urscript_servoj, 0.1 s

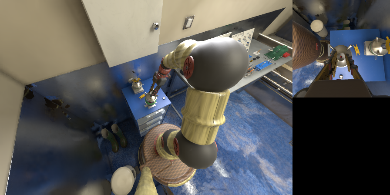R joints 26 -10 36 107 22 58 -129, 417 -89 200, 0 34 -94, 100 0 0, 28. Torso joints 258. Camera 36 159 855, 47 -24 -85, -45 -89 0
servoj([0.4475, -0.1810, 0.6262, 1.8749, 0.3777, 1.0047, -2.2540])
rq_move(200)
set_torso([0.258])

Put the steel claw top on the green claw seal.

servoj([0.4464, -0.1678, 0.6455, 1.8778, 0.3874, 0.9721, -2.2693])
rq_move(214)
